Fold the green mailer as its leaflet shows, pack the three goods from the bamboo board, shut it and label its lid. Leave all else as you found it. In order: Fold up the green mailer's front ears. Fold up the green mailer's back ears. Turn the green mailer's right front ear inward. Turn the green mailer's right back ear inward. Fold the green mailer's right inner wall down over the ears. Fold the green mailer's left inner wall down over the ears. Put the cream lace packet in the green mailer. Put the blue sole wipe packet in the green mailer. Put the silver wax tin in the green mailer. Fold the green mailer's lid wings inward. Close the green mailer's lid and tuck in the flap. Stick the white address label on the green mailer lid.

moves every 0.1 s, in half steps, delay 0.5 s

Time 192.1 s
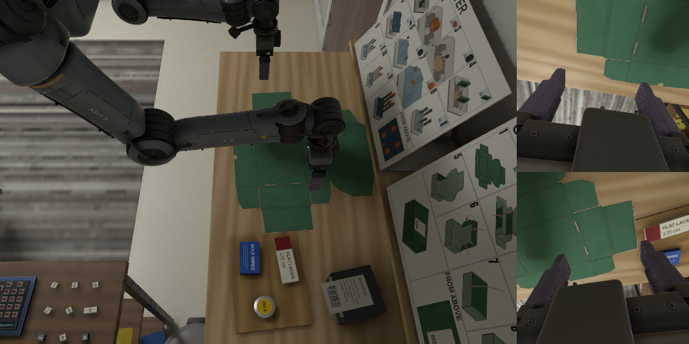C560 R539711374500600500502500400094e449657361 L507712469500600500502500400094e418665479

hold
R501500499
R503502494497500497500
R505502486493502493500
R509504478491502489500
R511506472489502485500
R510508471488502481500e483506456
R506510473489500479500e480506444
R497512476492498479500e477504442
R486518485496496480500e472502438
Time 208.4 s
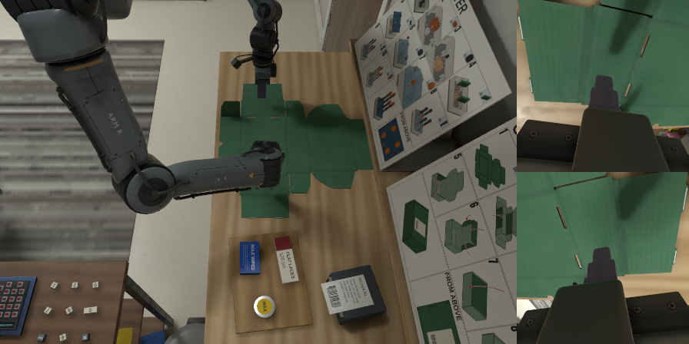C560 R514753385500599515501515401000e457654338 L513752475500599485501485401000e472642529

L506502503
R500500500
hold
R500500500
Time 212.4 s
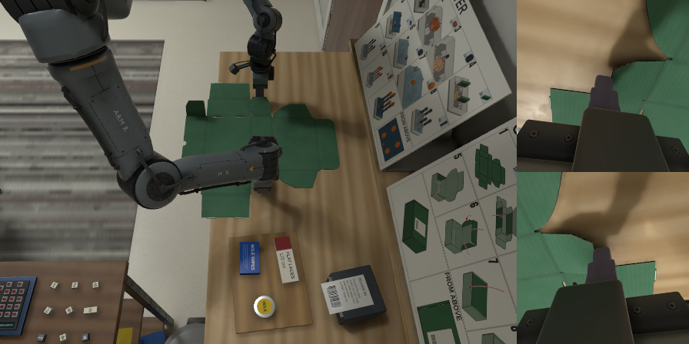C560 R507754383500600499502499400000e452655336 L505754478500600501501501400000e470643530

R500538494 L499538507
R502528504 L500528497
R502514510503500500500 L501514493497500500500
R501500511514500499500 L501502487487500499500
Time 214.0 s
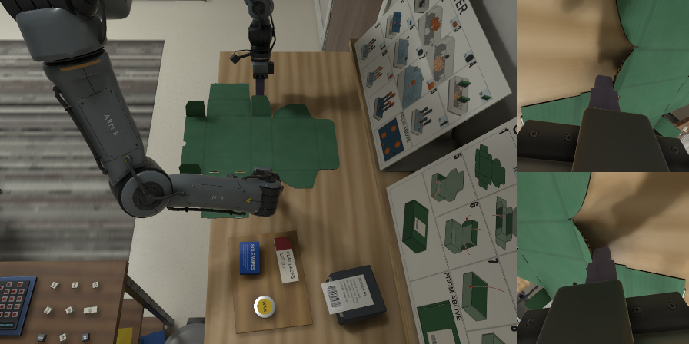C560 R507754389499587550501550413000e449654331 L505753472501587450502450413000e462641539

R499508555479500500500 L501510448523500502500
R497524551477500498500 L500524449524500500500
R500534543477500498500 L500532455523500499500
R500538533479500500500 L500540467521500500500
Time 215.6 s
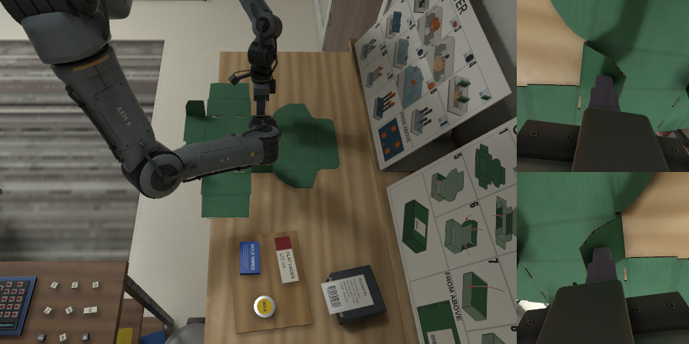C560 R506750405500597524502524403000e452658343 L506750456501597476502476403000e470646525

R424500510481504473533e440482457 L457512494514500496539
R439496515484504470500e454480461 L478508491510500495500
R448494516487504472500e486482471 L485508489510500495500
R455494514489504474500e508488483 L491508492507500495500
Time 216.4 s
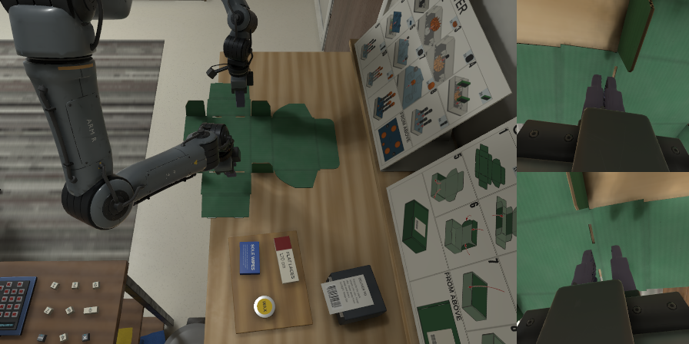C560 R481750398521597511503511401033e432651323 L488753464504599485501485401020e460645536

R493498502 L486512485514500491520
L488510487509500492500
L491508489507500495500
hold
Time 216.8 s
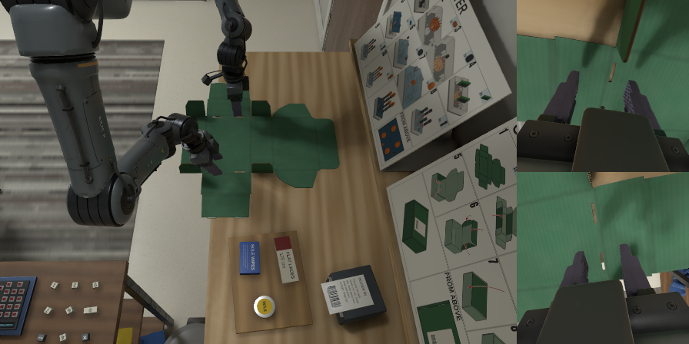C560 R471749400541591503502502400044e434653325 L486755462508599492502492400074e459647533

L499500499501500499500
hold
hold
R485502502500500492500 L500508500
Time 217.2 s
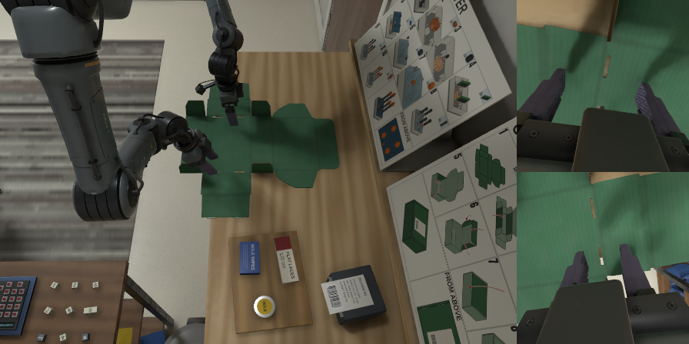C560 R470748400543590501502500400044e434654327 L483757459513599500502499400094e459650528

R467506500501500484500 L500516500
R446512500500500476500 L496520502
R436512499500502470495e457524551 L496520502
R439508502500502467500 L497514500
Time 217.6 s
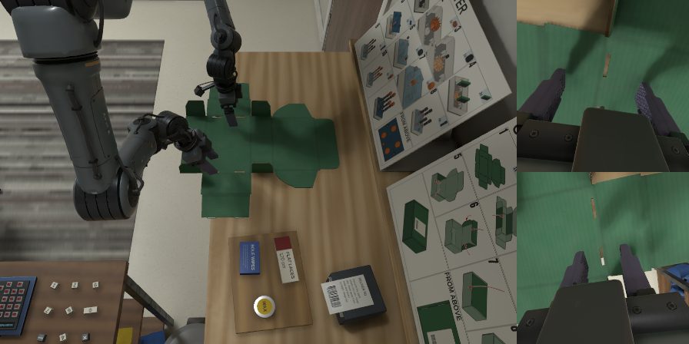C560 R471748400544590501502500400044e434654327 L483757459514599500502500400094e459650528

R452506500500500467486 L496516502
R459506498500500467500e432512552
R469504499500500470489e429506552
R473502500499500477500e446502546
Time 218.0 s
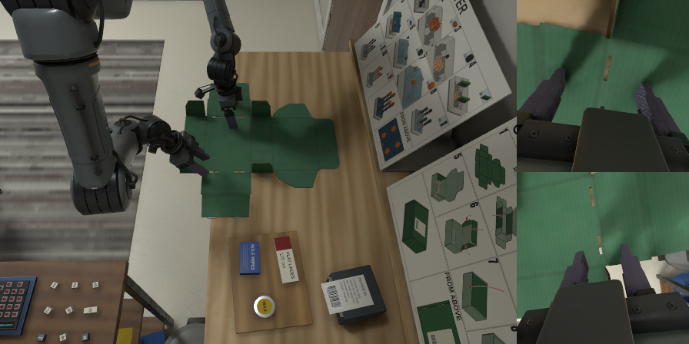C560 R460750400558581501502501400044e428658334 L483761459514599500502500400093e459651526

R482500500501500484474e465500536
R489500498500500492500e481500518
hold
hold
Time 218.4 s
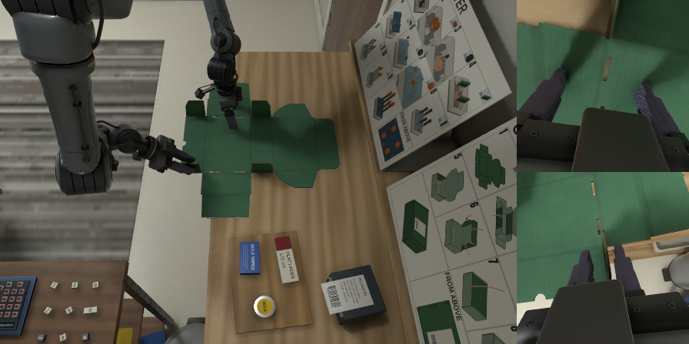C560 R452752400574567502502500400026e418660343 L483761459514599500502500400093e459651526

hold
hold
R499498499500500503500e494496492
R503496500501500514500e497490468
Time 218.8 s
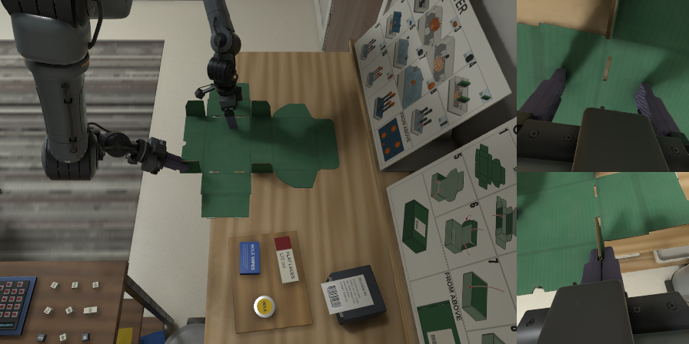C560 R449752401581559502502500400006e409660351 L483761459514599500501500400093e459651526

R508492500500500527500e503486446
R517486499499500540500e512482430
R524482500500500548500
R530482500500500554500
R530486500500500554500
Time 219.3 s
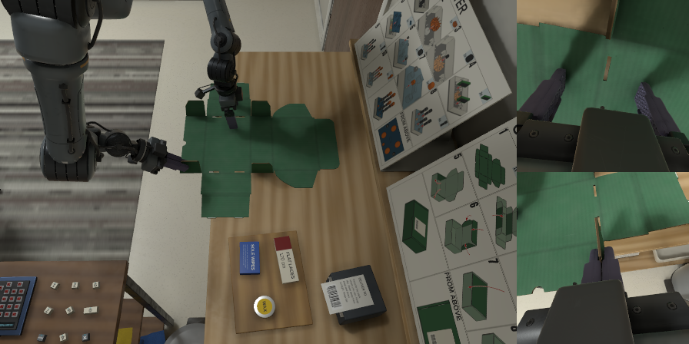C560 R449752401578563501502500400006e409659348 L483761459514599500501500400093e459651526

R528488501500498548500
R526492501500498543500e506490478
R524494503499500540500e468496506
R523498504501502538500e440508540
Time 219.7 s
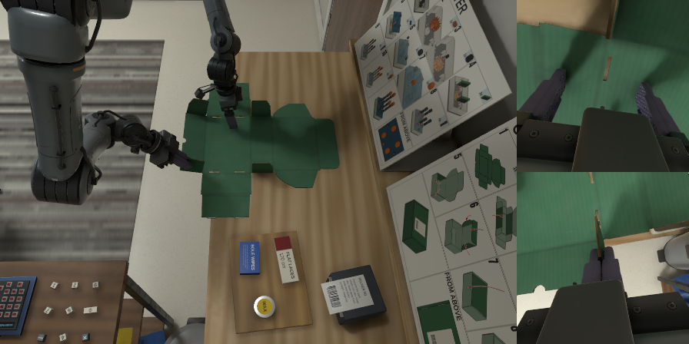C560 R453749401551586501501500400006e414655333 L483761459514599500502500400093e459651526

R523500504502502537500e432520579
R527502503501502538500e442528622
R530506500500502543500
R528508498500504548500
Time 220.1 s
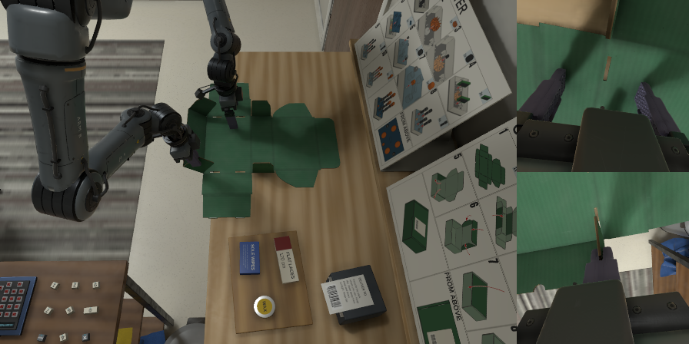C560 R459746401518598500503499400002e414653329 L483761459514599500503500400093e458651526

R528512498499504550500
R525514499498502547500 L496516502501502499500
R521514500500502543500 L494514500500502494500
R516514501499500534500 L494514500501502487500
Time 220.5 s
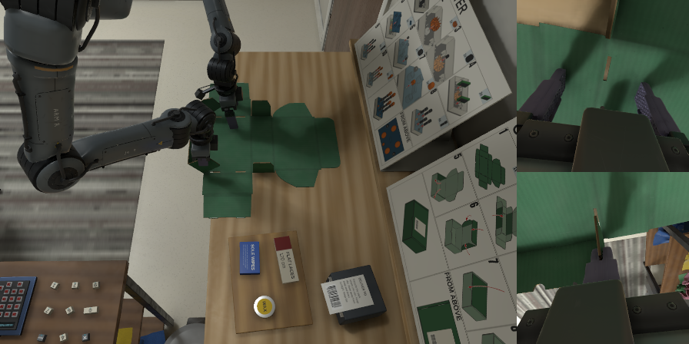C560 R464747401485599499503499400002e402659355 L483761459514599500503500400093e458651526

R510512501498500523500 L494514500502502477500
R506508500499500513500 L493512499501502472500
L492512500501502469500
R500504500500500500500 L492514500501502472500
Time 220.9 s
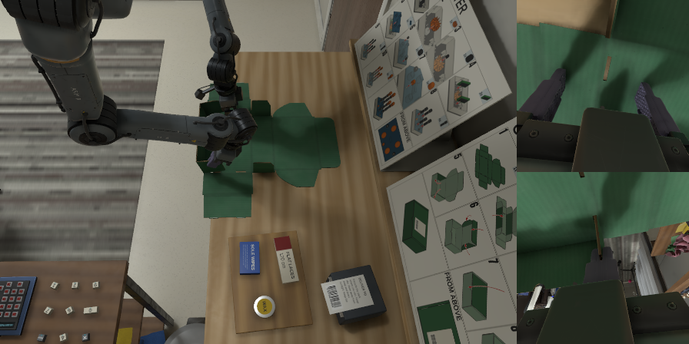C560 R469749401449586499502500400002e419663379 L483761459516599500503500400093e458651527

L492514500500502479500
R500502500499500499538 L492514500501502487500e513506474
L492514500501502496500
hold
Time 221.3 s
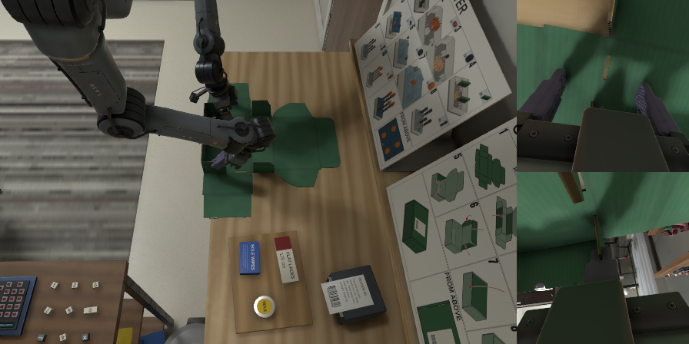C560 R471750401438578499502500400002e428664381 L483760459537593501503500400094e461650527

hold
hold
hold
hold
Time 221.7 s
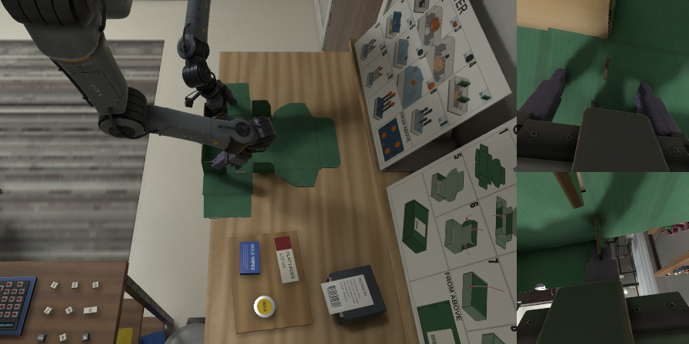C560 R471750401438578499502500400002e428664382 L483759459548587501503500400094e465650522

hold
hold
R500500500500500497500
R510496498501500493500
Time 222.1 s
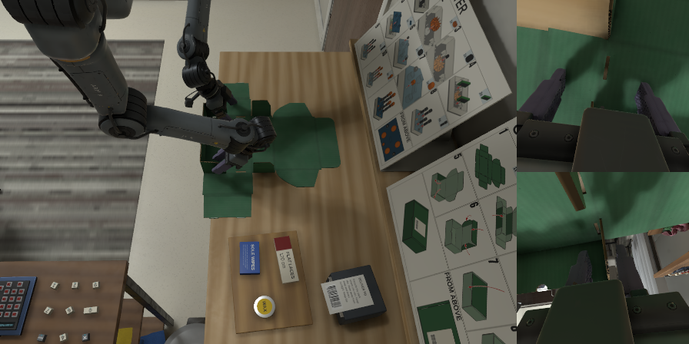C560 R471750401438579499502500400040e428664381 L483759459548588501503500400094e465650522

R528490496501500484500
R551488497500500479500
R574494499501500484500
R592500499
R599504500500500500500
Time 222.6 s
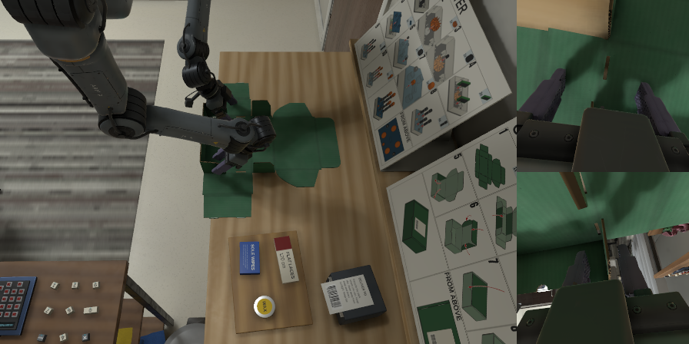C560 R472750401440580499502500400040e428664381 L483759459548588501503500400094e465650522

R594506500499500504500
R585506501500500508500
R575506500500500508500
R557506500499500507500
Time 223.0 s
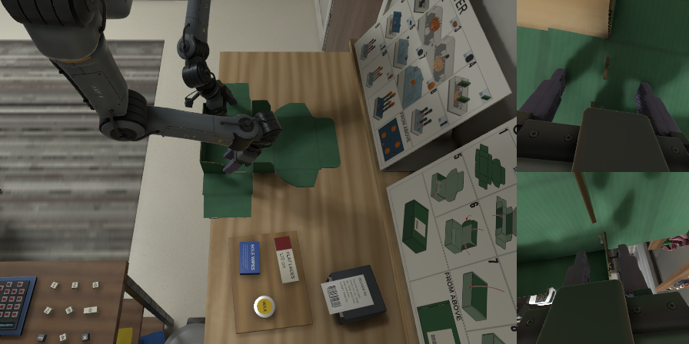C560 R485748401450586499502500400040e437664380 L483759459548588501503500400094e465650522

R535504499500500506500
R513502498
hold
R494502497
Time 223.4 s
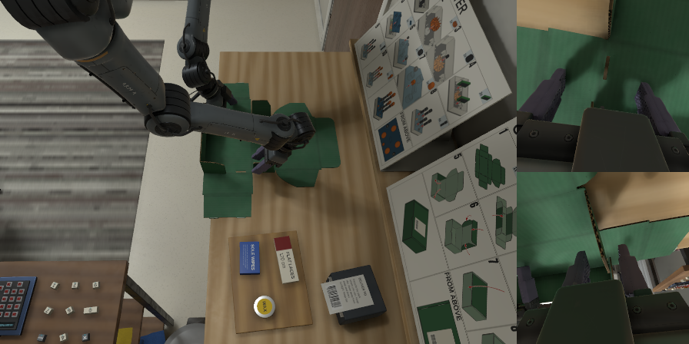C560 R506749401446584499502500400040e464657381 L483759459548588501503500400094e465650522

hold
hold
hold
R496502499
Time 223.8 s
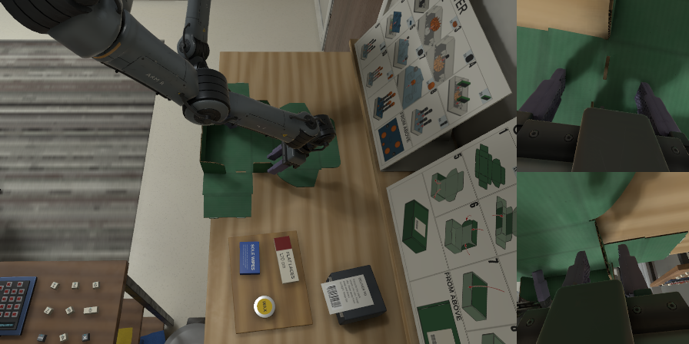C560 R514750401443582499502500400040e475651382 L483759459548588501503500400094e465650522

R494502497
hold
hold
R497504500499500501493
R496508502499498501486
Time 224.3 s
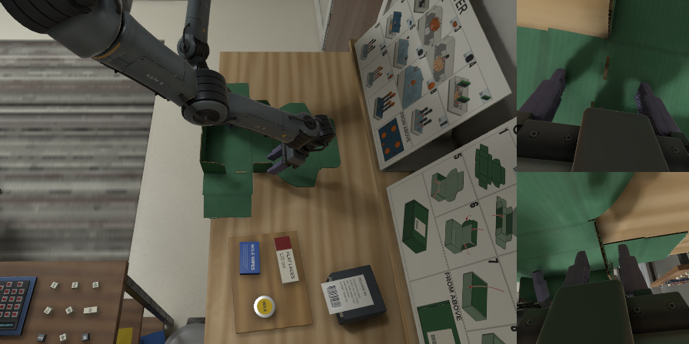C560 R513750401443582499502500400040e474651382 L483759459548588501503500400094e465650522

R497508503
R496506502500498500462
R497504500
hold
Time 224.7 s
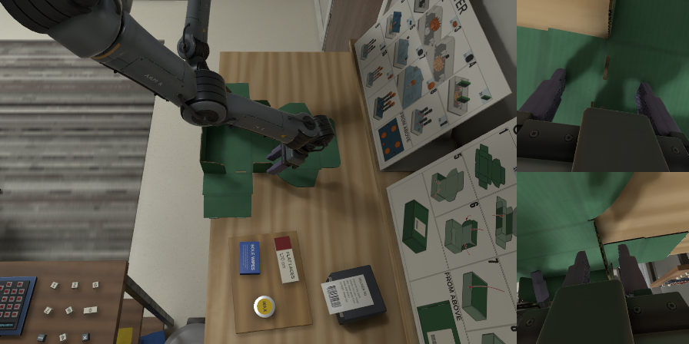C560 R513750401443582499502500400040e475651382 L483759459548588501503500400094e465650522

hold
hold
hold
R496502496500500497500
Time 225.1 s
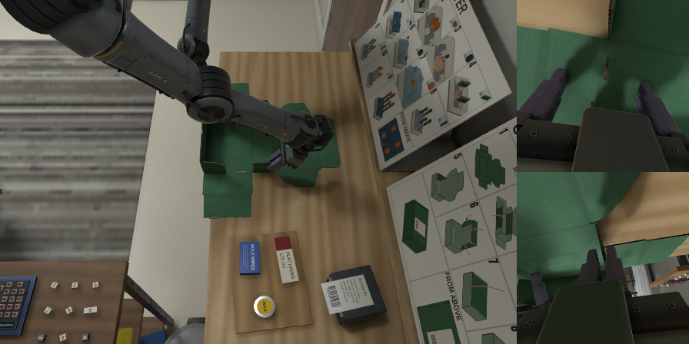C560 R513751402443582498504500400003e477649382 L483759459548588501503500400094e465650522

R493498496499500489500
R489494498499500477500e409552485
R484492497500500467500
R480490495501500463500
R477490496500500457500
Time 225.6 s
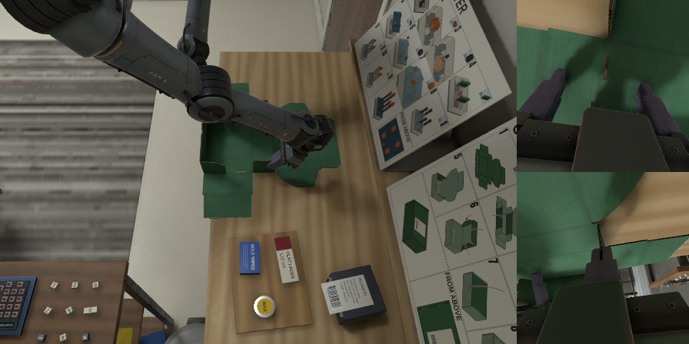C560 R513751402443582499504501400002e476650382 L483759459548588501503500400094e465650522

R473490494500500449500
R470490495501500445500
R467492495501500442500
R464496498501500445500
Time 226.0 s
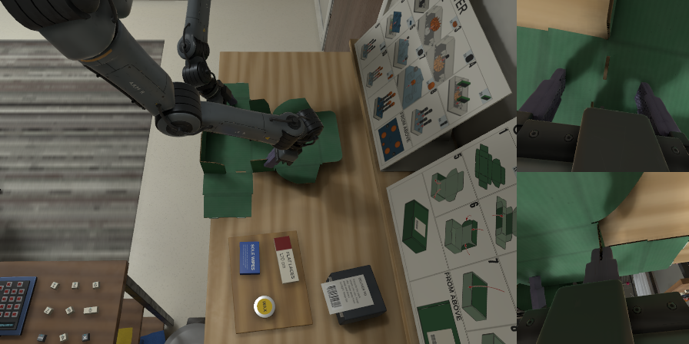C560 R510749402462593499504500400002e453661378 L483759459548588501503500400094e465650522

R463500499501500448500
R463504499503498452500
R462510501503498455500
R462514501503500455500
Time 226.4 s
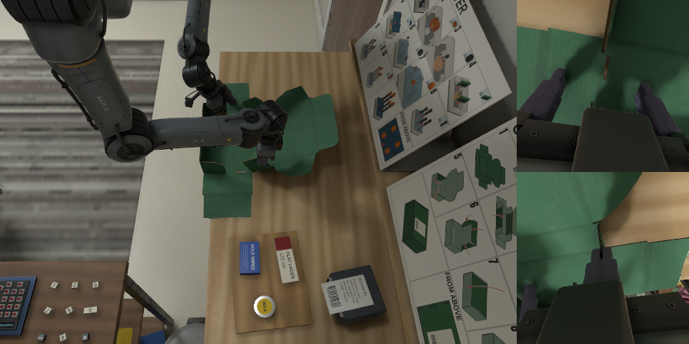C560 R506746402497600500503500400002e433665367 L483759459548588501502500400094e465650522

R462518498503498455500
R463522496502498453500
R467524498500500457500 L493514502500500500500
R473524497499500465500
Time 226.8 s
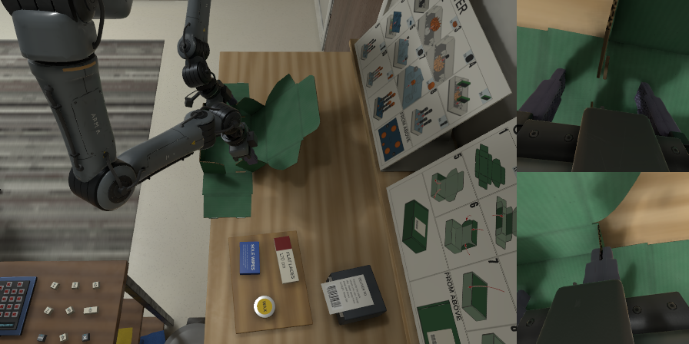C560 R499744402543590501503500400002e431657333 L483759459548588501502500400094e465650523

R481520497499500477500 L496510502500500497500
R490516496499500489500 L500504503500498494500
R494512497500500497500 L504500501501498493500
L510498501501498490500
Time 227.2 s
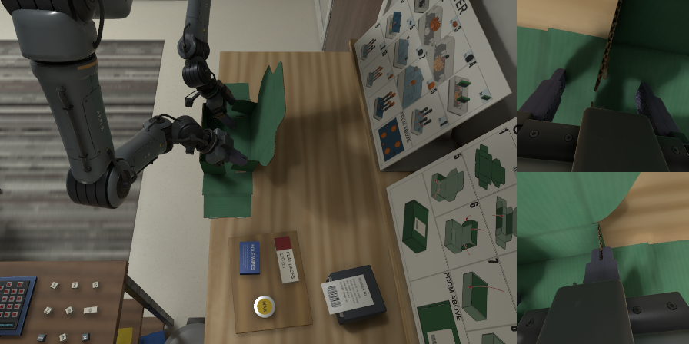C560 R492746402574567503503501400002e426659338 L483759459548588501502500400094e465650522

L511500499501498490500
L510500501500500492500
L506502500500500494460
L504502501500500497460
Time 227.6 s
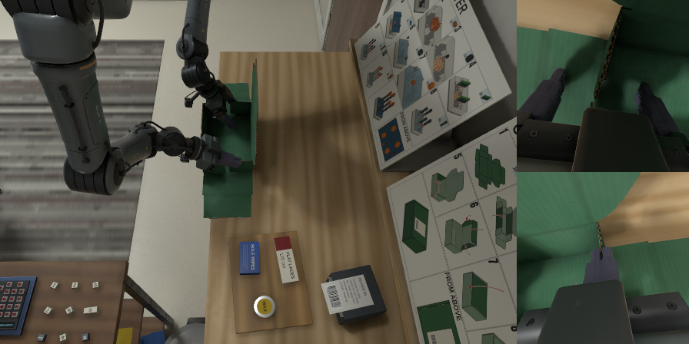C560 R489747401583555503503500400002e423661344 L483759459550587502503500400094e465650522

L500502500500500500460
hold
L500502500499500499460
L501502501500500497460
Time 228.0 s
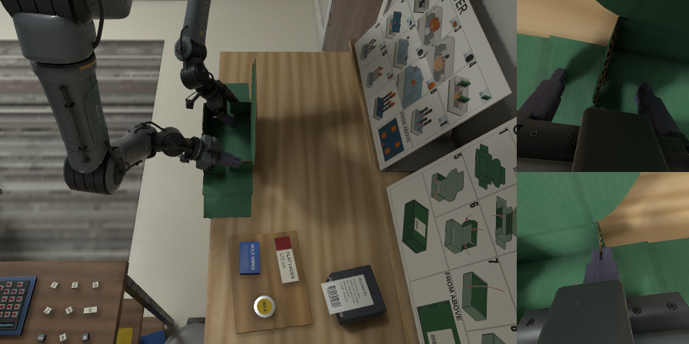C560 R489747401583555503503500400002e423661344 L485759459554584502503500400094e466650519

L501502501501500499460
L500502500500500500460
L500502500500500500463
hold
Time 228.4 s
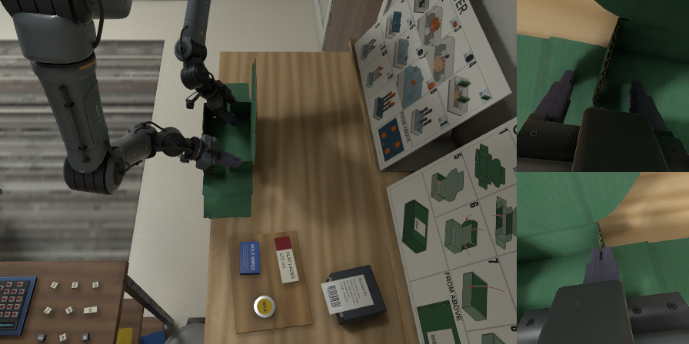C560 R489747401583555503503500400002e423661344 L485759459554584501503500400058e466650520

hold
hold
R499510499499500504510 L500506500
R499510499499500504508 L500508500
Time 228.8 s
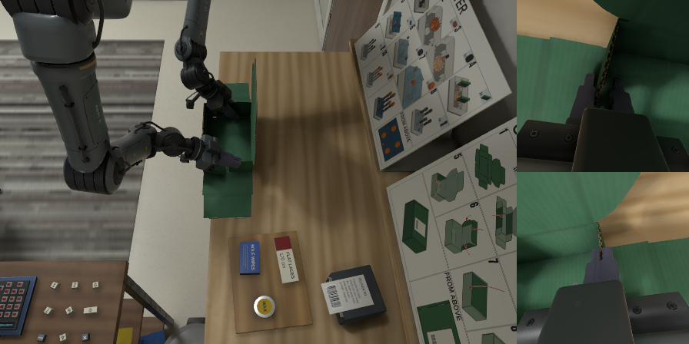C560 R489747401583555503503500400002e423661344 L485758459554584502503500400009e466650520

R499510499499500504528 L500512500
hold
L500514500
hold
R501500496
R497498497
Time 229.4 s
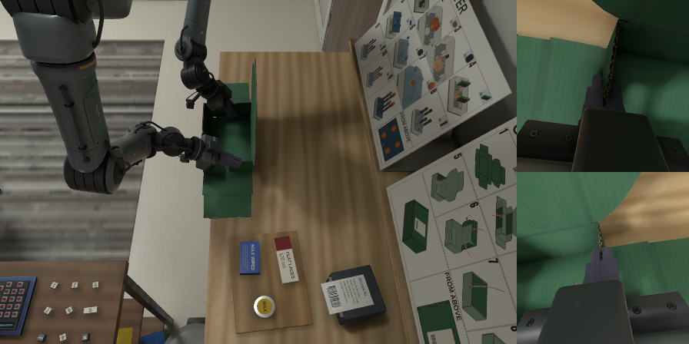C560 R489747401583555503503500400002e422661345 L485758459554584502503500400006e466650520

R484486497502500504500
R469472496502498507500
R460460485504496514496
R456450474509494526500
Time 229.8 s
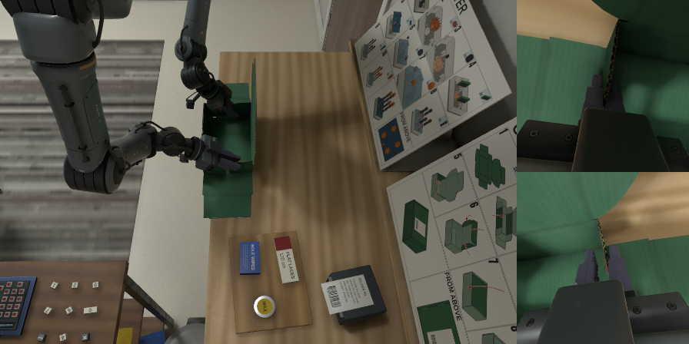C560 R489748401582557502503500400030e423661344 L485759459554584502503500400006e466650520

R459458450516492536490
R463482424519490541500
R468508407521488543484e544400370
R472528402521488546500
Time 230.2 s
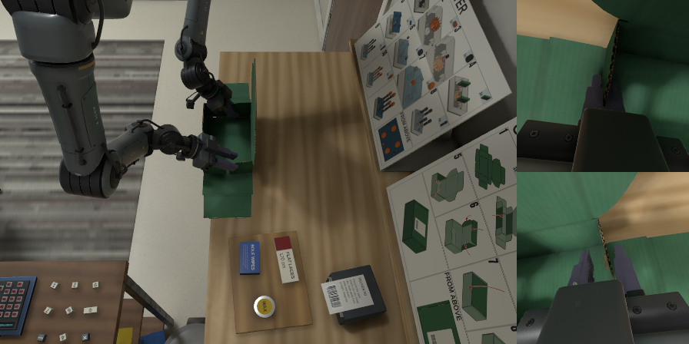C560 R484744401580560504504501400030e420658336 L485759459554584502503500400006e466650520

R476542401521488546495
R475550399521488546500
R472560405521488548492
R469572418521490548500
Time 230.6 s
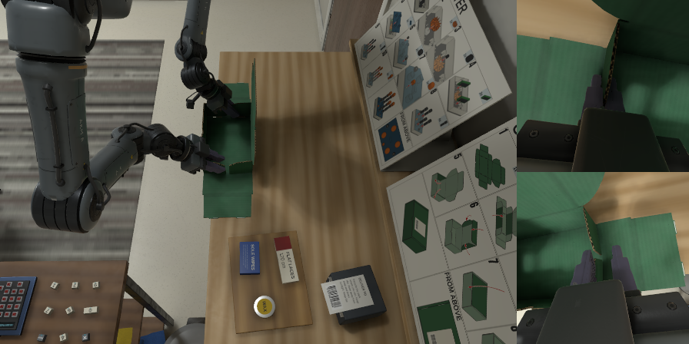C560 R476737388559579517509515401014e425640309 L485759459554584502503500400006e466650520

R469572435518492543500
R475558456513492533500
R484536475508496521500
R494516489
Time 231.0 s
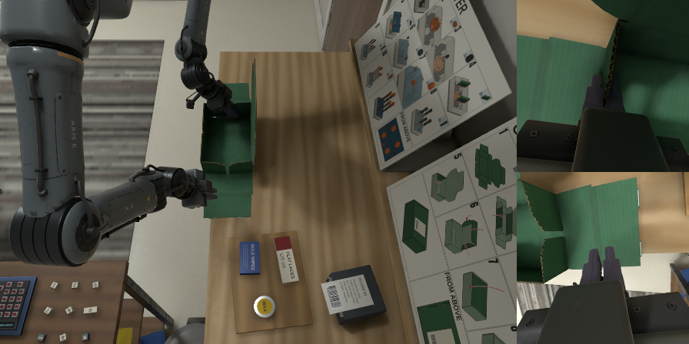C560 R470747367528590534509533406001e434626297 L485759459554584502503500400006e466650520

R498504496500500503500
hold
hold
hold
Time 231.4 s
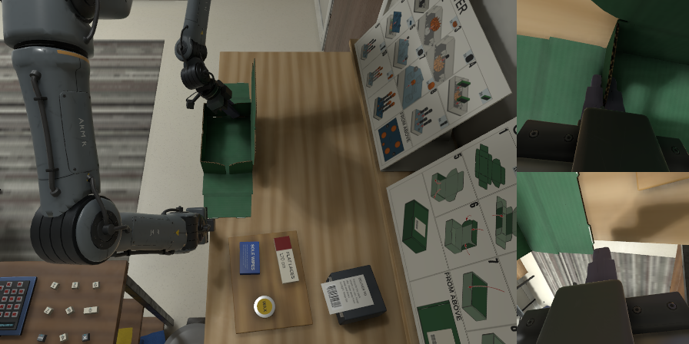C560 R465760355501589546504546411000e439631301 L485759459554584502503500400006e466650520

R500500497
hold
hold
R500510503503500500500
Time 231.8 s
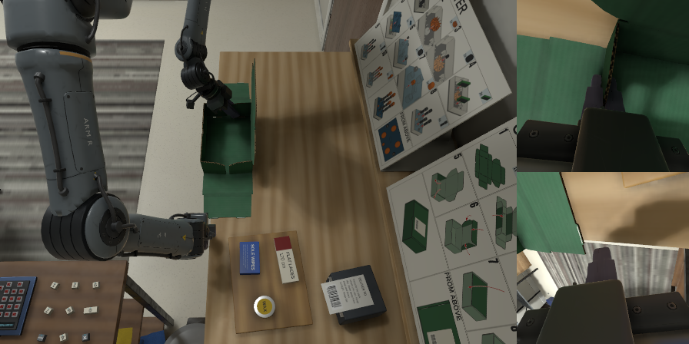C560 R464762355498588547503547412000e440631301 L485759459554584502503500400006e466650520

R499522507506500500500
R498536514508500500500
R500546518510500501500
R498544523510500501500
R497534524508500500500
R497516521507500501500
R500498518504500501500
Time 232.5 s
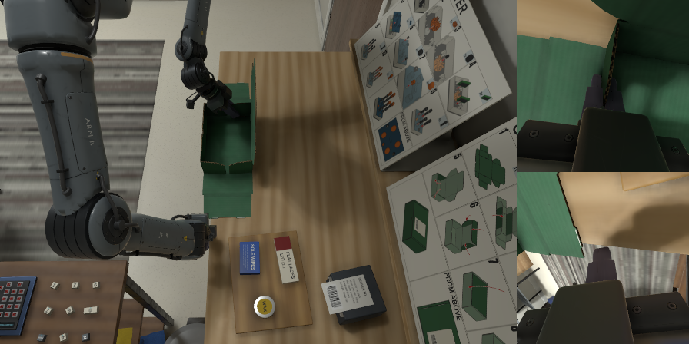C560 R464765356499587550503550413000e440636305 L485759459554584502503500400006e466650520

R498484520
R498464511e501476474
R497452503
R500444506
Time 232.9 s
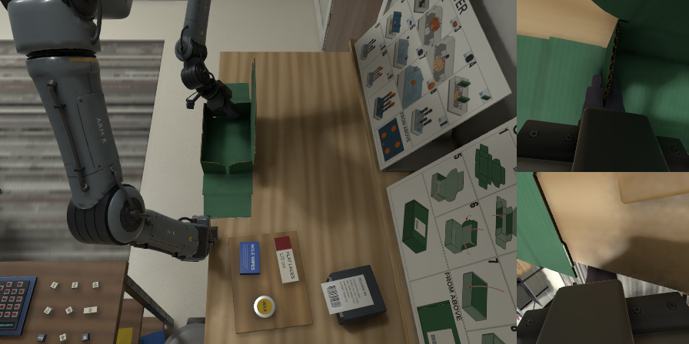C560 R464773361498583555503556417000e442643312 L485759459554584502503500400006e466650520

R499440513
R498440520
R499440528
R499442534
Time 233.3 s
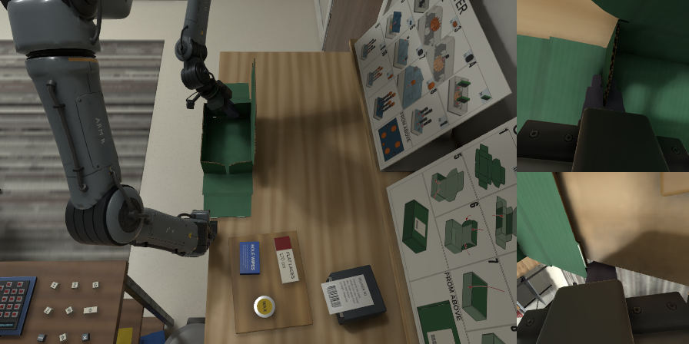C560 R464768364498582557502557418000e441638308 L485759459554584502503500400006e466650520

R499444540
R501450544503500500510 L499512501500500497500
R508458545503500500509
R520464547504500501526
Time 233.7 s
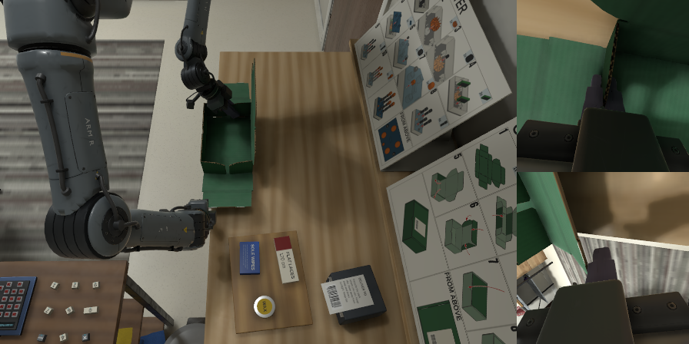C560 R464755368498582557502557418000e439630300 L485759459554584502503500400006e466650520

R541476544506500500500
R556486539506500500536e534518517
R562496536507500501500
R561502533508500500540
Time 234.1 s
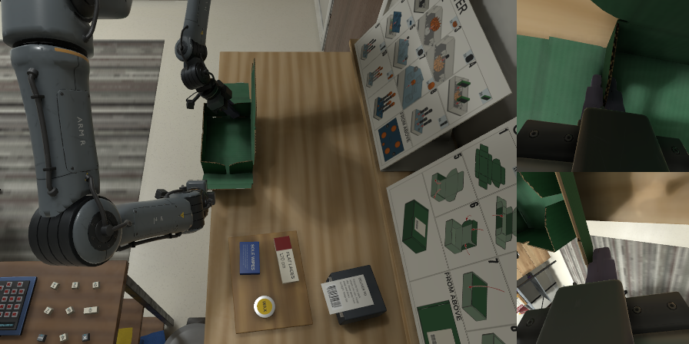C560 R464743377498582557502557418000e439626298 L485759459554584502504499400006e466650520

R547504529506500500532
R531504522504500501500
R516504512
hold
